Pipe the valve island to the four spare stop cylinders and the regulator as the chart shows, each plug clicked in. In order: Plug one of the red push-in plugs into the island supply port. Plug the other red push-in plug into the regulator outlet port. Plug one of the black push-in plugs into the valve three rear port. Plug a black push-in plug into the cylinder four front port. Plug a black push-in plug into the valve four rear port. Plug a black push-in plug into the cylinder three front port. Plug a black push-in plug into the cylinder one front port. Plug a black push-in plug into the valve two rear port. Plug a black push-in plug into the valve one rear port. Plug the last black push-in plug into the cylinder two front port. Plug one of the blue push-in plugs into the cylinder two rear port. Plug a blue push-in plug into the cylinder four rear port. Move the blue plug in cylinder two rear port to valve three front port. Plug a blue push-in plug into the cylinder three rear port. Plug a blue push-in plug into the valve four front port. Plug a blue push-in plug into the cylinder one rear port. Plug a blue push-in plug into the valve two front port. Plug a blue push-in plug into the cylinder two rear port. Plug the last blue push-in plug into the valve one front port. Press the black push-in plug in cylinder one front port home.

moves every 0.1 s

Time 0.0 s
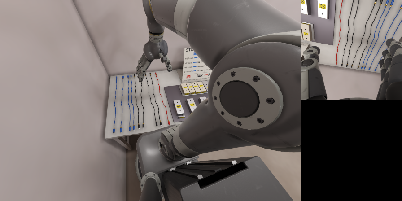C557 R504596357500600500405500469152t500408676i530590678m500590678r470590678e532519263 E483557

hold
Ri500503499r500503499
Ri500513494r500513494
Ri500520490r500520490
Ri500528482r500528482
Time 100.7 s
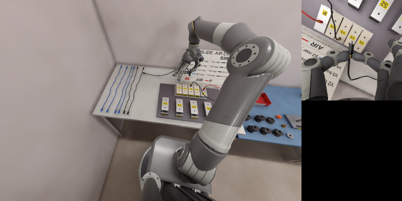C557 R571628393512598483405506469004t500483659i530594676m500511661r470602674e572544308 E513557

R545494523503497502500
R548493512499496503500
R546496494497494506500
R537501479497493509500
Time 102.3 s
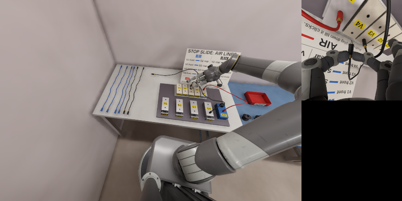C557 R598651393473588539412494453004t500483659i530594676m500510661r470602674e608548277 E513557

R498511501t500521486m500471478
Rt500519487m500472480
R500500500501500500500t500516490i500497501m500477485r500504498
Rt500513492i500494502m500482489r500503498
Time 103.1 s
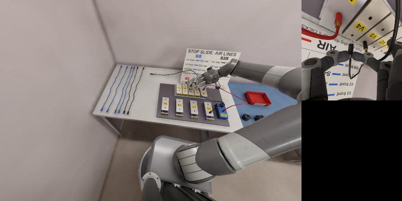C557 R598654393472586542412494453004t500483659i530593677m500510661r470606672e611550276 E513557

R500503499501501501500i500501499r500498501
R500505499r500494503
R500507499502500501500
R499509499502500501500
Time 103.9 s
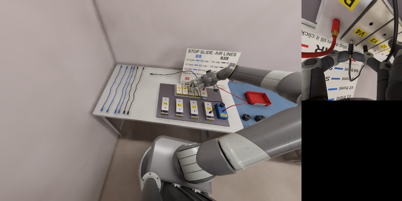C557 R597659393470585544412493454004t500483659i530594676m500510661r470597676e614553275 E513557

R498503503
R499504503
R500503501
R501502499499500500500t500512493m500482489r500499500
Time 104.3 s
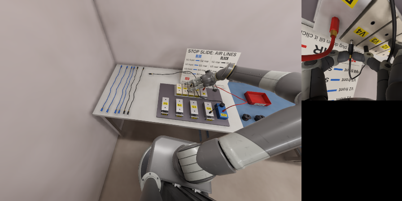C557 R597660394470584545412493454004t500483659i530594676m500510661r470597676e614554276 E513557

R501501497496500498500t500514492m500480487
R501500496493500495500t500516490m500477485r500499500
R501500495491500494500t500517489m500475483r500499500
R501500495491500494500t500519487m500472480
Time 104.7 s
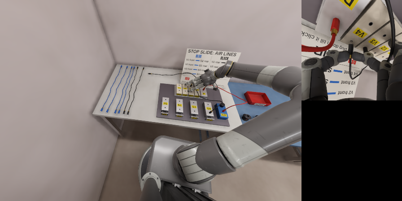C557 R597659393475589537411495454004t500483660i530594676m500510661r470595676e609550280 E513557

R501500495491500494500t500521486m500470478
R501500495491500494500
R501501496491500494500
R500501496490499494500
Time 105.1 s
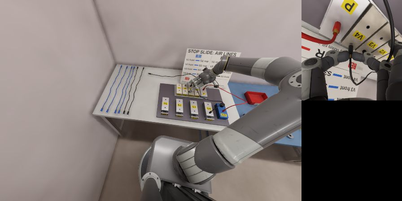C557 R598659391483595526411497454004t500483660i530594676m500510661r470594676e601547286 E513557

R500501496490500494500
R500502496492500495500
R500504497495500497500
R500506498
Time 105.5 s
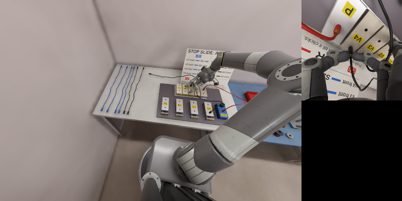C557 R598659390490598516411498454004t500483660i530594676m500511662r470594676e597546292 E513557

R500508498
R500508498499500500500
R501509497
R501509497
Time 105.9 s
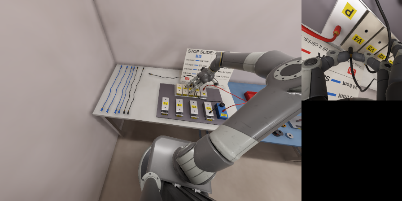C557 R598660390490598515411498454004t500483659i530594676m500511662r470594676e597546292 E513557

R500509498
R499506500
hold
hold
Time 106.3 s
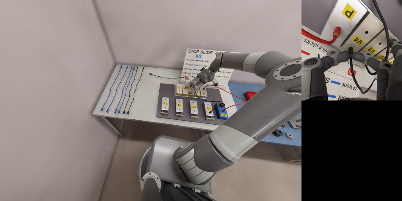C557 R598661390490598515411498454004t500483659i530594676m500511662r470594676e597547292 E513557

hold
hold
R500500500500500500500
hold
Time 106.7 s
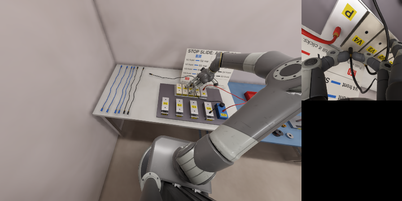C557 R598661390490598515411498454004t500483660i530594676m500511662r470594676e597546292 E513557

hold
hold
hold
Rt500516489i500507497m500476483r500507497
Rt500507494i500520489m500491492r500520489
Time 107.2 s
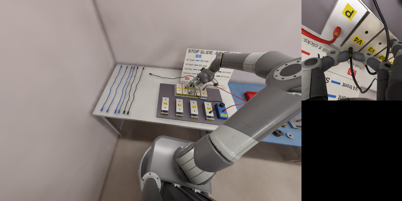C557 R598661390490598515411498454004t500483660i530598675m500511662r470598675e597546292 E513557

Rt500499498m500504498
Rt500498498i500520487m500506498r500520487
Ri500515489m500507499r500515489
Rm500505500
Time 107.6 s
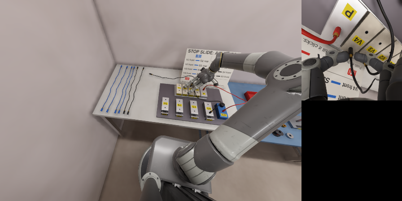C557 R598661390490598515411498454011t500482658i530622660m500516660r470622660e597547292 E513557

Rm500502500
Rt500497500i500502498m500503500r500502498
R501495498t500494500m500505500r500502498
R503489496499500499500i500502498
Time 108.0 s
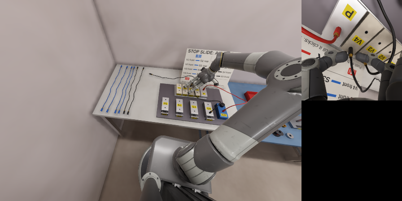C557 R598659389490598515411498454018t500479657i530622659m500520660r470622659e597546291 E513557

R507478496500501494500i500503497r500503497
R512468497501501488500
R514468499501500484500
R516474502501500482500
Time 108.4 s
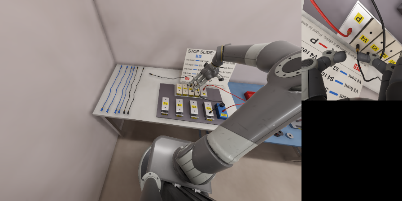C557 R604647388509598517412515455023t500476657i530622659m500522660r470622659e588538288 E513557

R516478504502500482500
R515478504502500481500
R514475503502500480500
R514472505502500480500
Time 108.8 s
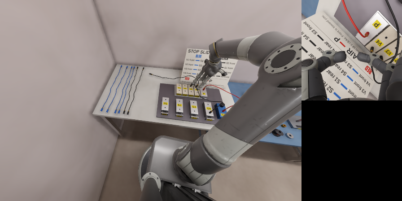C557 R611636390535591520420541455023t500476657i530622659m500522660r470622659e576532287 E513557

R515465504502500481500
R515458504502500482500
R513452503501500485500
R510449503500500489500
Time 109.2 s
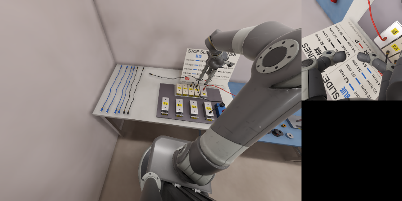C557 R618617392556580522432559456023t500476657i530622659m500522660r470622659e567528284 E513557

R506448500499503495500
R501449496499506499500
R494457490497511502500
R487466486495516504500
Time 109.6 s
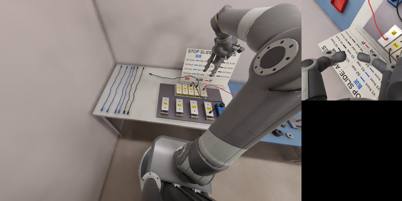C557 R617596388558581513428558463023t500476657i530622659m500522660r470622659e563526282 E513557

R482475484495518505500
R481481484495518505500
R482485483495519505500
R481489484496519506500
